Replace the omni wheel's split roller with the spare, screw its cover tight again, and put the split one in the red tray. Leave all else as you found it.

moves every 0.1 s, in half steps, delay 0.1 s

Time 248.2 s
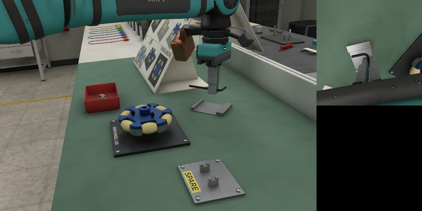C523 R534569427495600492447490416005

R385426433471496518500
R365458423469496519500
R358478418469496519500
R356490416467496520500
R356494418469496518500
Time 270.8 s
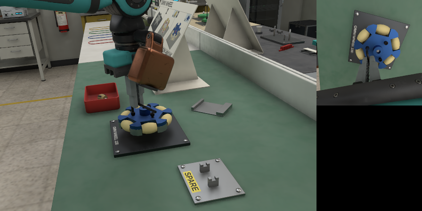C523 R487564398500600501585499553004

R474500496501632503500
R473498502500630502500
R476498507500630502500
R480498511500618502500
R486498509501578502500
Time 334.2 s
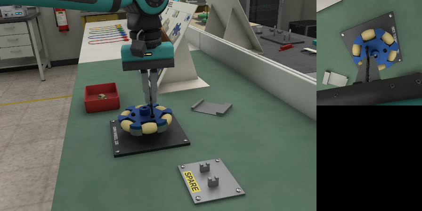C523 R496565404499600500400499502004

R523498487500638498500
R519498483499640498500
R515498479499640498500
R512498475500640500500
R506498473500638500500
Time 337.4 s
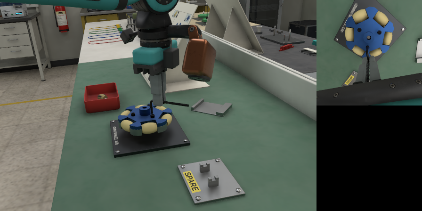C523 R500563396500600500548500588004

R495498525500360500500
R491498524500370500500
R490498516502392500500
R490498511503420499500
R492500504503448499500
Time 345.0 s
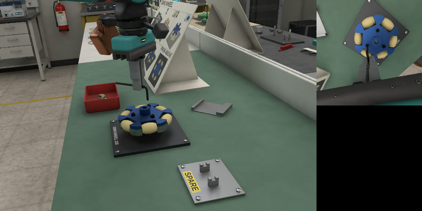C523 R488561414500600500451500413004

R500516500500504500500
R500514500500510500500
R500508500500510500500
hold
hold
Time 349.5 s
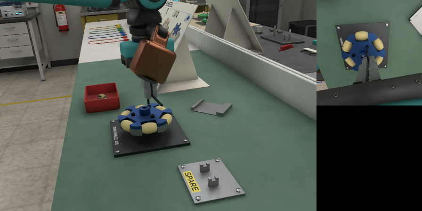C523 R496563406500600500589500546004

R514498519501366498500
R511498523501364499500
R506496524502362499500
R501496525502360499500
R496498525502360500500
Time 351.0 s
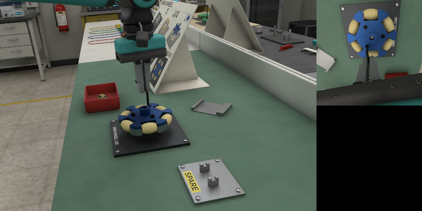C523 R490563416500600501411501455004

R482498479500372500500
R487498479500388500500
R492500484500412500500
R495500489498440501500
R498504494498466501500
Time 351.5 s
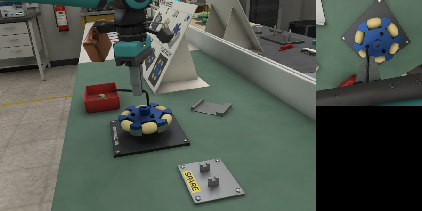C523 R487563412500600501476501403004

R499506496500490500500
R500508498500504500500
R498506500500508500500
hold
hold
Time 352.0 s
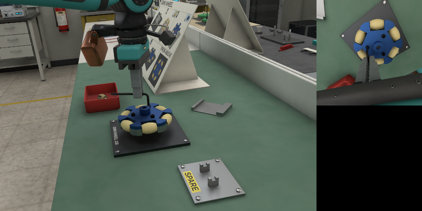C523 R487564412500600500482500402004

hold
R501500506502546500500
R505500515500590500500
R511498520500624500500
R515498520500630500500
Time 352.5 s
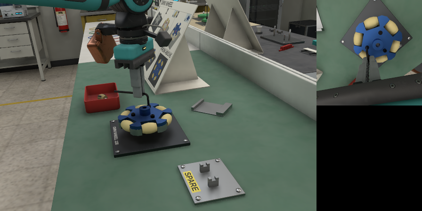C523 R488564414500600500452500412004

R517498515502634499500
R521498509501634499500
R525498506501636498500
R525498501501638498500
R527498494500638500500
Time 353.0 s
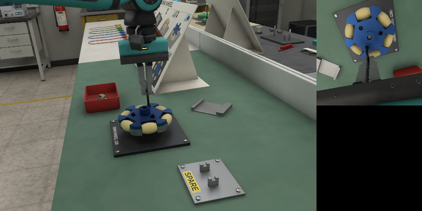C523 R493564417499600500400499496004

R525498488500638500500
R522498483500638500500
R517498477499638498500
R512498474499638498500
R507498472498636499500
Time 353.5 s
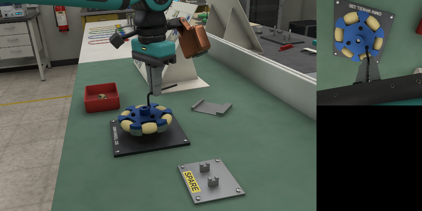C523 R498564414499600501439499579004

R501498471497638501500
R495498472498638501500
R491500474498638502500
R485500476498634502500
R481500480499632503500
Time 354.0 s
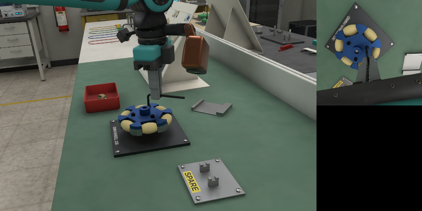C523 R498564408500600501547499588004

R478500481499632503500
R476498487499632501500
R474498493499632502500
R471498497499632502500
R471498503500632502500
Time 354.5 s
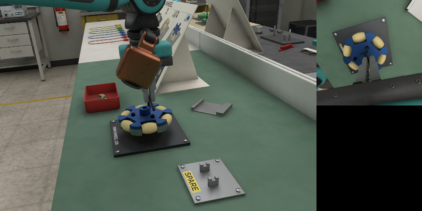C523 R494565405500600500600500507004

R472498507500630502500
R478498509500618502500
R485500507503578501500
hold
hold
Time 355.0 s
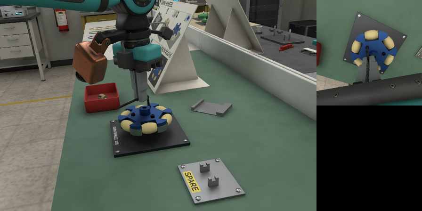C523 R489565407500600500572500431004

hold
hold
R500492497499484501500
R504484496499464501500
R510484490500430500500
R517490489502400499500
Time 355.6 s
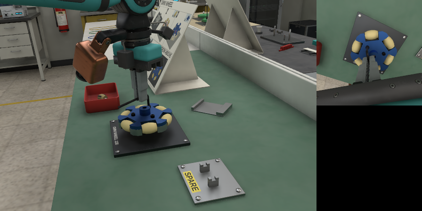C523 R489564406499600500577501436004

R522496490502380499500
R524496496499370498500
R525496501500368498500
R522496505500366498500
R521498510500366498500
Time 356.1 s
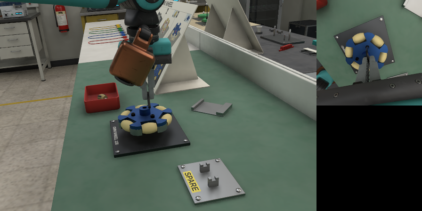C523 R494563405499600500598501517004

R517498516501366498500
R516498520501366498500
R511498523501366499500
R506496524502362499500
R501498525502362499500
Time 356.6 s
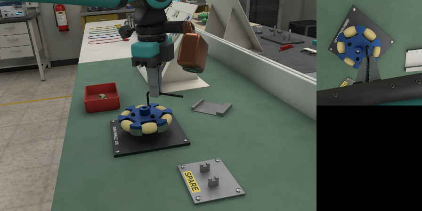C523 R498563408499600500546501589004

R494498525502360500500
R489498523502360500500
R484496521502360499500
R479496518503360499500
R476496514503360500500
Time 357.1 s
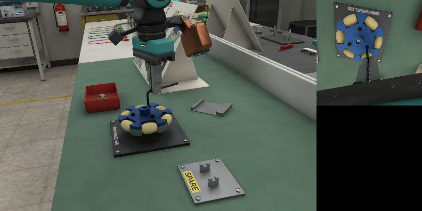C523 R497563414500600500436500577004

R473498508500362500500
R472498502500364500500
R473498499500366500500
R474496491502366500500
R476496486502366500500
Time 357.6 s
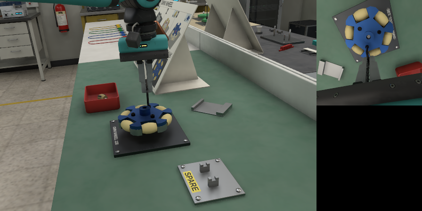C523 R492563416500600500401500483004

R477498482500368500500
R481498481500372500500
R487498482500388500500
R493498483500412500500
R496500486498440501500
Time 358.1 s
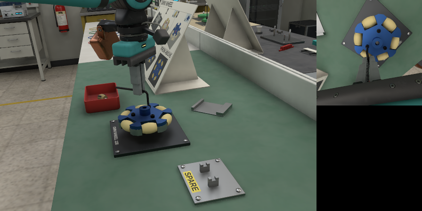C523 R488563414500600501452501412004

R498504492498466501500
R499508496500490500500
R500510500500504500500
R500506500500508500500
hold
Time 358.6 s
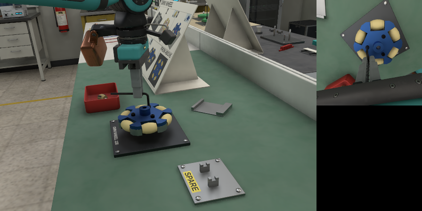C523 R487564412500600500484500401004

hold
R498500500500508500500
R501500508500546500500
R505500515500588500500
R510498520500620500500
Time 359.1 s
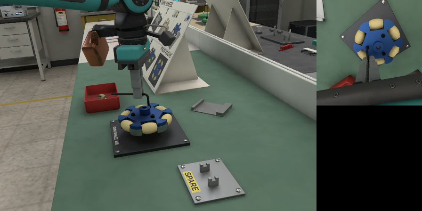C523 R487565412500600500474500403004

R514498518502630499500
R517498515502634499500
R521498509501634499500
R525498506500636500500
R525498501500636500500
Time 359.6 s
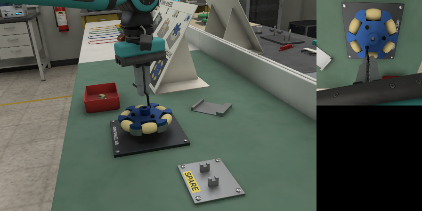C523 R491565416499600500406499465004

R525498494500638498500
R525498488500638498500
R522498483499638498500
R518500479498638501500
R514500476497638500500
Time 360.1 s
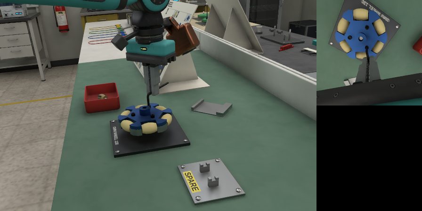C523 R497565415499600501423499564004

R507498472498638499500
R501498471498638499500
R495498470498638500500
R491500472500638502500
R485500476498636502500
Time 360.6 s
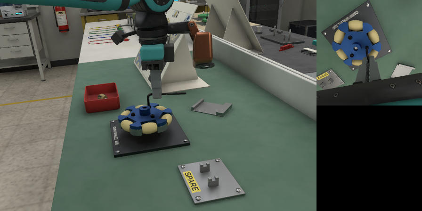C523 R499565410500600501518499598004

R483500479499632503500
R479498483498630501500
R476498488499630501500
R472498491499632502500
R471498497499632502500
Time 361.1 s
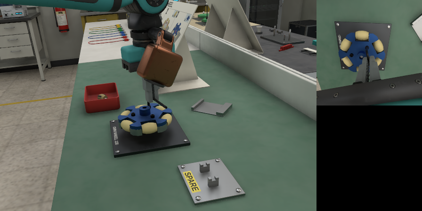C523 R496565406500600501589499546004

R471498503500632502500
R474498507500632502500
R478500509502618501500
R485500507503578501500
hold
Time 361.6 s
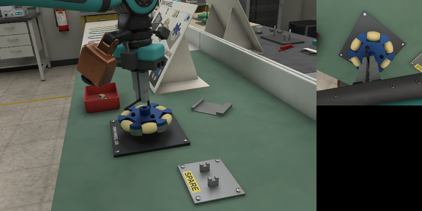C523 R490565406500600500582499442004

hold
hold
hold
R500492497499484501500
R503486494500464500500
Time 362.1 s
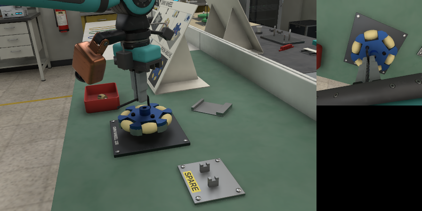C523 R489565407500600501571500430004

R510484490500430500500
R516488492500400500500
R522494493499380498500
R524498496499372498500
R524498498500368498500
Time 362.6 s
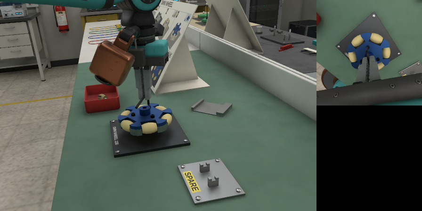C523 R492563405499600500599501487004

R522496503500366498500
R521498510500366498500
R518498516501368498500
R516498520501366498500
R511498523500364500500
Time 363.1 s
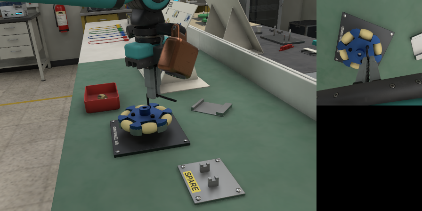C523 R497563407500600500564500577004

R507496524500362500500
R501496525502362499500
R494498525502360500500
R489498524502360500500
R484498521500360500500
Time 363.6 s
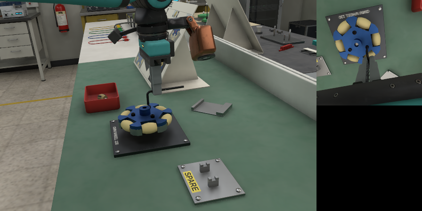C523 R498563413500600500464500593004

R479496519501360498500
R476496514501360498500
R473496508503362500500
R474498502501364502500
R474498496500366502500
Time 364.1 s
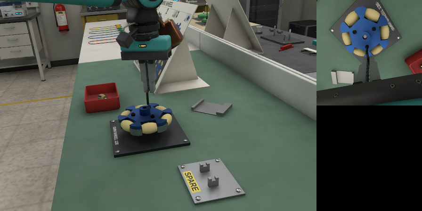C523 R494563416501600500401501514004

R474498491500366500500
R474496488500366500500
R477496483500366500500
R482498479500372500500
R489500480500390500500
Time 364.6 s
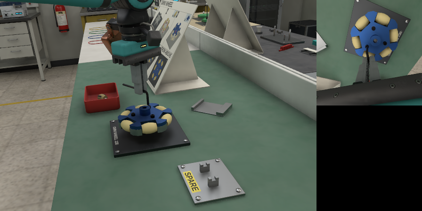C523 R488563414500600501436501423004

R493500483500412500500
R495500489498440501500
R498502492498466501500
R499506496500490500500
R500508500500504500500
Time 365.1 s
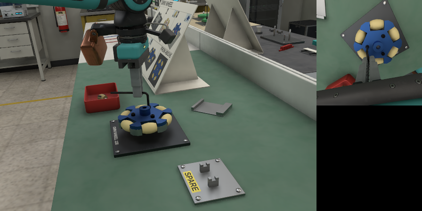C523 R487564412500600500484500401004

R498506500500508500500
hold
hold
hold
R502500508500544500500
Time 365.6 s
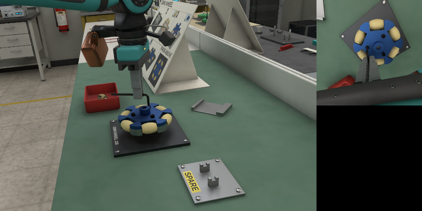C523 R487565412500600500481500402004

R505498515500590500500
R509498520500622500500
R514498518502630499500
R517498515502632499500
R523498511501636499500
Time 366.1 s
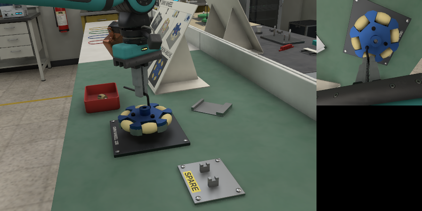C523 R489565415500600499421500438004

R525498506501638498500
R525498501501638498500
R525498493500638498500
R525498488500638500500
R522500483500638500500
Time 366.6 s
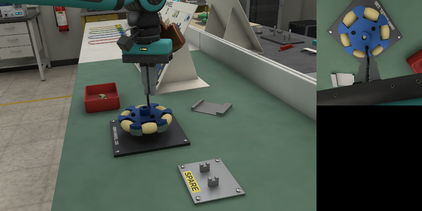C523 R495565416500600500407500538004

R518500479500638500500
R513498476499636498500
R508498473498636499500
R501498471498638499500
R495498470498638500500
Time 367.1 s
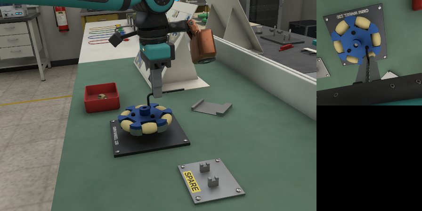C523 R499565412500600501486499599004

R491500472498638502500
R485500476498636502500
R483500479499634503500
R479498483498632501500
R476498488499630501500
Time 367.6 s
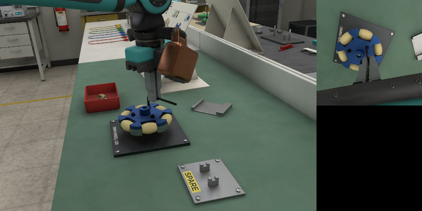C523 R497565406500600501579499562004

R472498492499630502500
R471498497499630502500
R471498503500632502500
R474498507500632502500
R478500509502618501500
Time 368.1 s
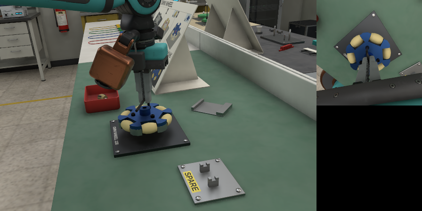C523 R491565405500600500595500467004

R485500507503578501500
hold
hold
R497498500499502501500
hold
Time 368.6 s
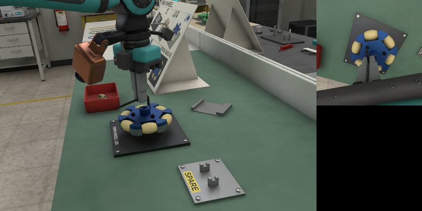C523 R489565407500600501571500430004

hold
R499498499
R499496499500494500500
R501490496500480500500
R506484494500458500500
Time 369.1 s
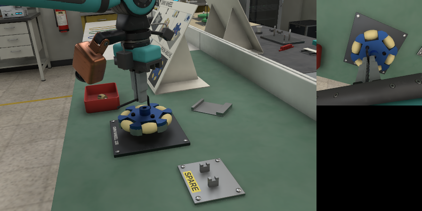C523 R489565407500600500572500431004

R510486490501424499500
R517492489502396499500
R523496491500378500500
R526498496500370500500
R525498501500368498500
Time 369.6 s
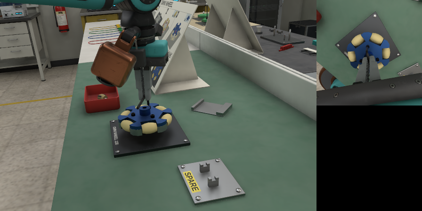C523 R492563405499600500600501491004

R522498506500366498500
R520496511500368498500
R517496516501366498500
R515498520501366498500
R509498522501364499500
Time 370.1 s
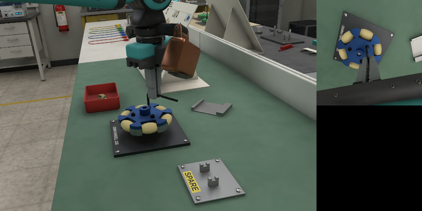C523 R498563407499600500560500580004

R506496525502362499500
R498496526499360498500
R493498525500360498500
R488498523500360500500
R483498520502360501500
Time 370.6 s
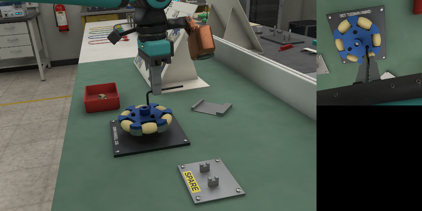C523 R498563413500600499470501595004

R478496518502360501500
R475496513503362500500
R473496507500364500500
R474498501500364500500
R472498496500366500500
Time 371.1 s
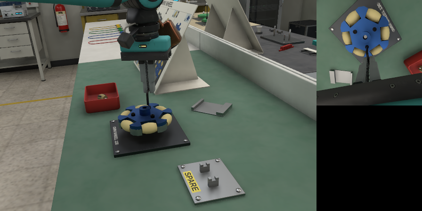C523 R493563416500600500401500511004

R474498492500366500500
R476498487500366500500
R479498482499366502500
R485498480499374502500
R488498481499394501500
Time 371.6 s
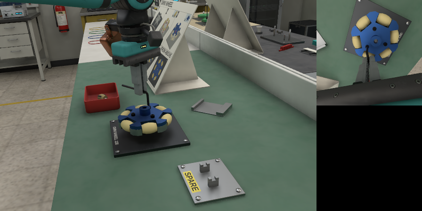C523 R488563414500600500439500421004

R492498484500418500500
R495500489500446500500
R498504492500470500500
R500508498500494500500
R500508500500506500500
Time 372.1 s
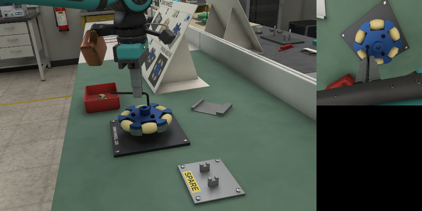C523 R487564412500600500484500401004

R498506500
hold
R498500498
hold
hold
R499500506500544500500
